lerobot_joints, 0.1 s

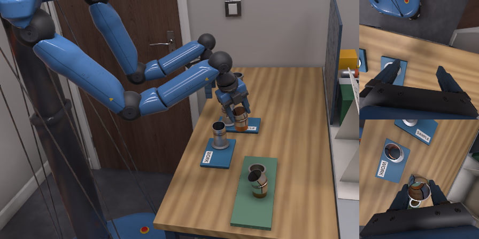R joints -19 31 84 9 -99 80, 617 8 204, 20 23 -95, 82 49 29, 52. L joints 20 9 104 0 -113 -20, 458 350 122, 0 0 -100, 0 100 0, 94. Torso joints 806. Base. Camera 747 -1130 873, -25 83 -51, 97 22 -12
{"right_j1.pos": -19.3, "right_j2.pos": 30.7, "right_j3.pos": 84.1, "right_j4.pos": 8.8, "right_j5.pos": -98.9, "right_j6.pos": 80.3, "right_grip.pos": 55, "left_j1.pos": 19.6, "left_j2.pos": 8.9, "left_j3.pos": 103.6, "left_j4.pos": 0.0, "left_j5.pos": -112.6, "left_j6.pos": -19.6, "left_grip.pos": 100, "t1.pos": 806.0, "forward.pos": 0.0, "left.pos": 0.0, "turn_left.pos": 0.0}

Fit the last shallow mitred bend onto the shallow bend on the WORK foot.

{"right_j1.pos": -19.8, "right_j2.pos": 29.4, "right_j3.pos": 87.0, "right_j4.pos": 11.4, "right_j5.pos": -101.4, "right_j6.pos": 73.2, "right_grip.pos": 41, "left_j1.pos": 19.6, "left_j2.pos": 8.9, "left_j3.pos": 103.7, "left_j4.pos": 0.0, "left_j5.pos": -112.6, "left_j6.pos": -19.6, "left_grip.pos": 100, "t1.pos": 806.1, "forward.pos": 0.0, "left.pos": 0.0, "turn_left.pos": 0.0}
